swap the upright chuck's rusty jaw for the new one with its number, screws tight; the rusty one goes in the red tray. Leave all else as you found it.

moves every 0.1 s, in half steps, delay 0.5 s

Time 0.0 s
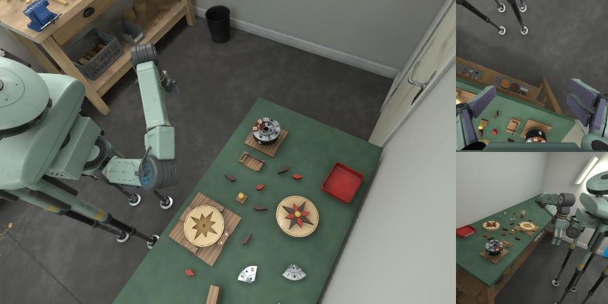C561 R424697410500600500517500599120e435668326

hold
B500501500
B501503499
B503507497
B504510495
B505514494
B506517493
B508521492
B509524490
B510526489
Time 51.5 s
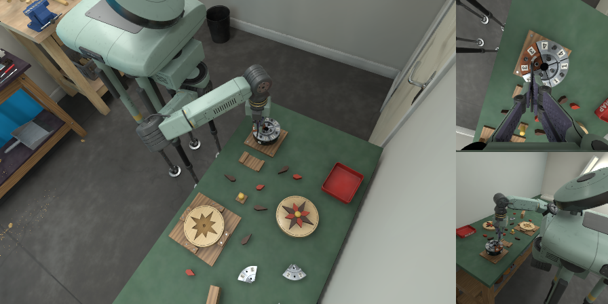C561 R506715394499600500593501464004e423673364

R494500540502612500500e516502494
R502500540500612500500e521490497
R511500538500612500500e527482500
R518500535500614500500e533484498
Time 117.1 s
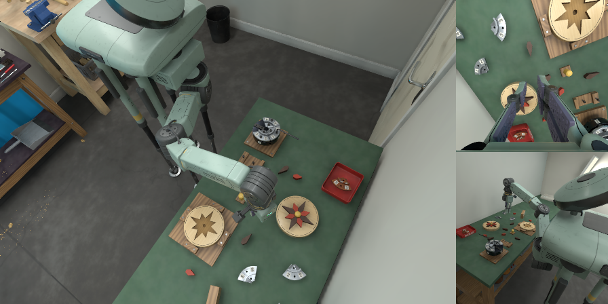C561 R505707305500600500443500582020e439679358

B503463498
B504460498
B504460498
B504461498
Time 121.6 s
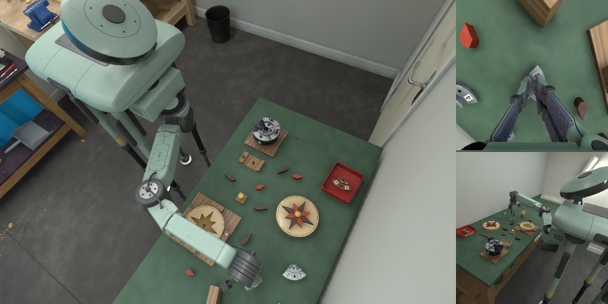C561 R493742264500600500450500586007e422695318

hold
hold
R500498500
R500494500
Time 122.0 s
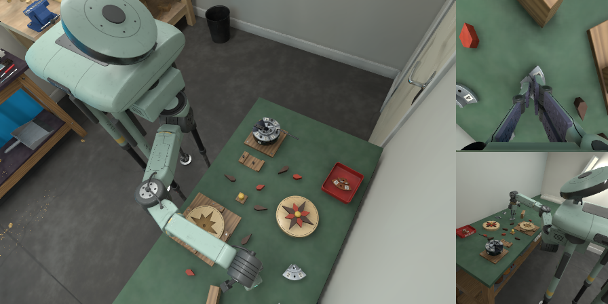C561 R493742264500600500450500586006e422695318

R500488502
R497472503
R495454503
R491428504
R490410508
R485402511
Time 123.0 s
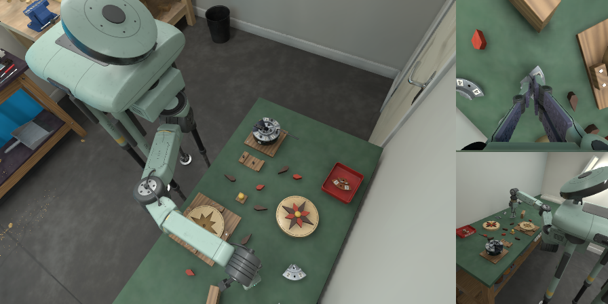C561 R492731265500600500450500586006e422688319

hold
hold
hold
R502498517500498500500
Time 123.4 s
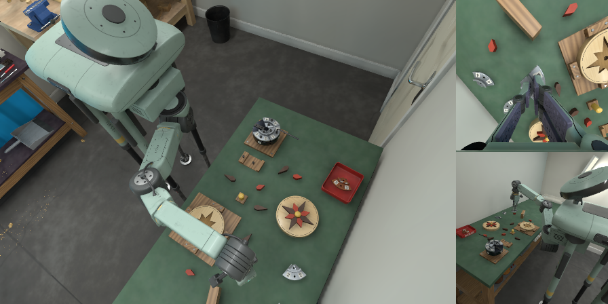C561 R489714266500600500450500586006e423681322

R502496540500494500500
R504494575500490500500
R503494602502486500500e449502506
R505492621502484500500
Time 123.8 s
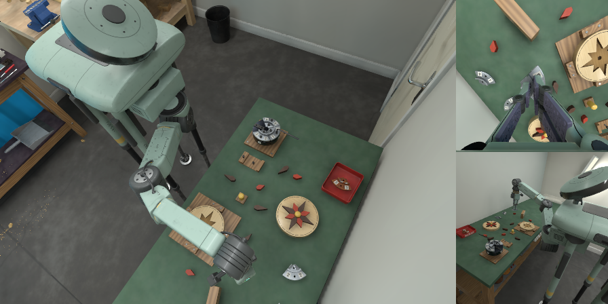C561 R489712267500600500450500586006e423680322

R506492625502484499500
R507492628502482500500
R507492628502482500500
R507494630504482501500
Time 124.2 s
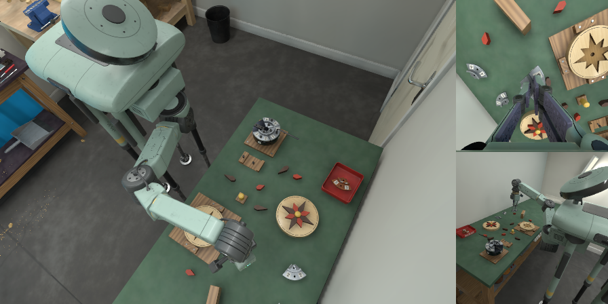C561 R490712281500600499444501583006e415680323

R507494630504482501500
R506492631502482500500e499490504
R507492630502484500500
R507492628502484499500
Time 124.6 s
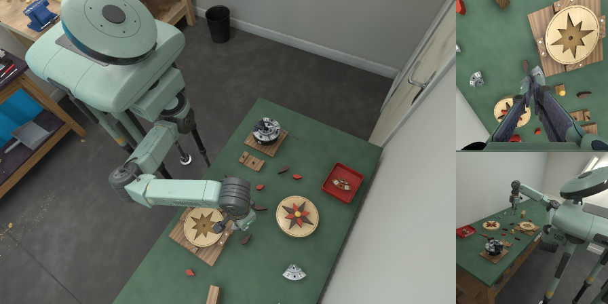C561 R491710307500600499434501575006e407678325

R507492630502482500500
R507492628502482500500
R508494617504484501500e536478503
R506494590504488501500e532484502
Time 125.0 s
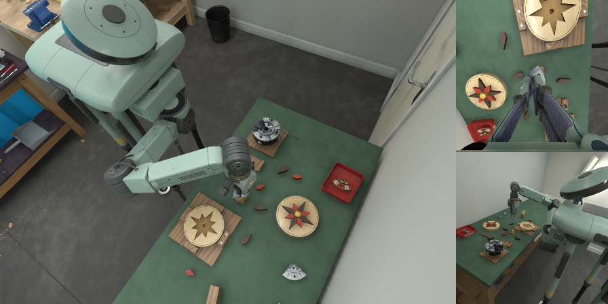C561 R492709333500600499426501567006e406675327

R503496561502492499500e524490502
R503496530502496499500e510494500
hold
hold
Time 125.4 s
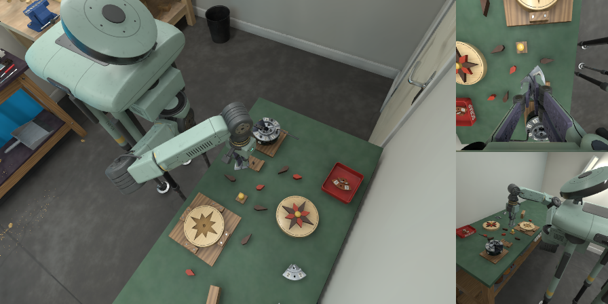C561 R493708359500600499418501558006e411670328

hold
B500501500
B499504500
B498511500
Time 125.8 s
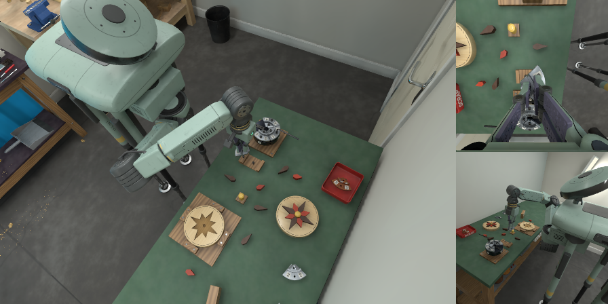C561 R493707367500600500416500554006e414668328

R500498502 B497519500
B497527500
B496533500
B495537500
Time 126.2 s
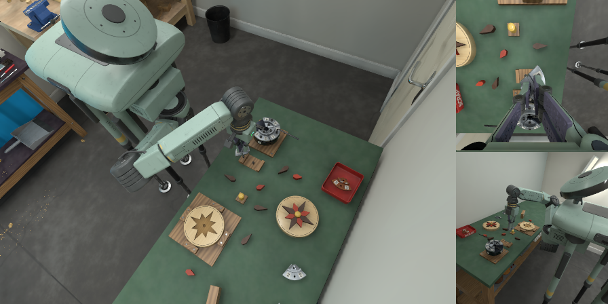C561 R494707367500600500416500554006e414668329

B494540500
B494540500
B494540500
B495536500
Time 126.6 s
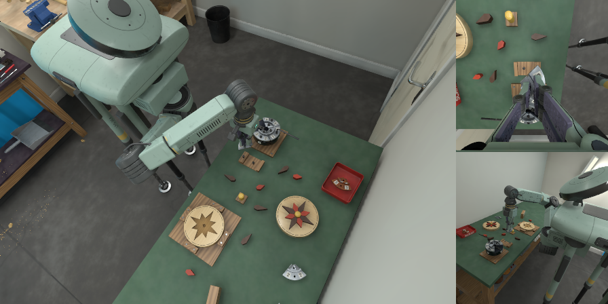C561 R498707376500600500416500554006e419668338

B495532500
B496526500
B497520499
B499511499
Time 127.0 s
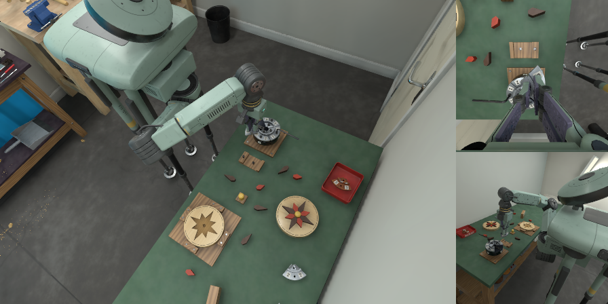C561 R505707392500600500416500554006e425668353

hold
hold
hold
hold
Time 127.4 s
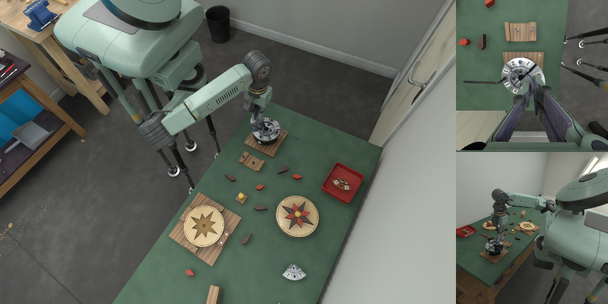C561 R509707403500600500416500554006e430668364

hold
R500508500
R502518500
R502530500
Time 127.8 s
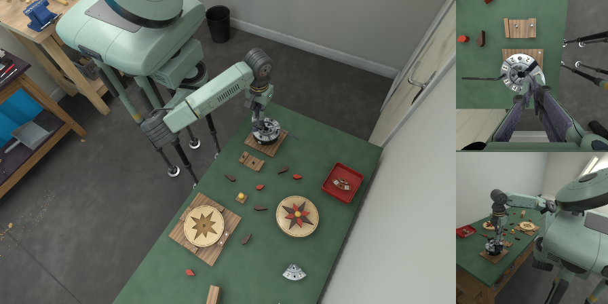C561 R510707403500600500416500555006e430668365

R502538500
R502534500
R502524500
R500512500
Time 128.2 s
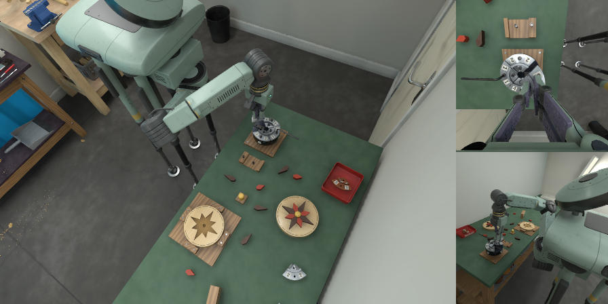C561 R510709403500600500416500555006e430669364

hold
hold
hold
R500504500
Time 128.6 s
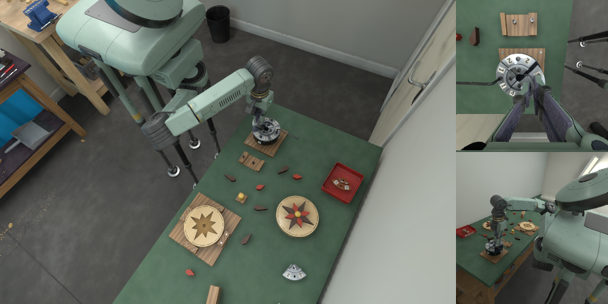C561 R510716403500600500416500555006e430671363

R500510500
R500518500
R498522500
R498524500
R498522500
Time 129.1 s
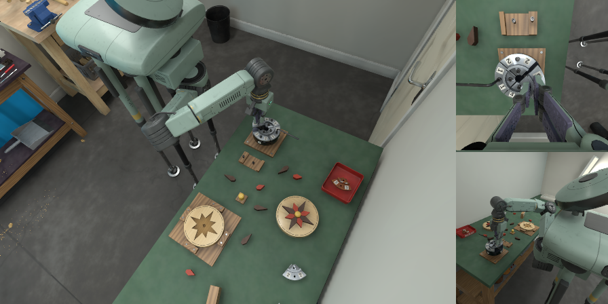C561 R510717403500600500416500555006e430671363

R500516500
R500508500
hold
hold
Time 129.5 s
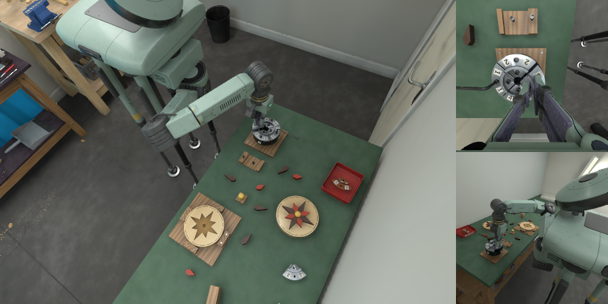C561 R510721403500600500416500555006e430672363

hold
R500500500
R500502500
R500504500
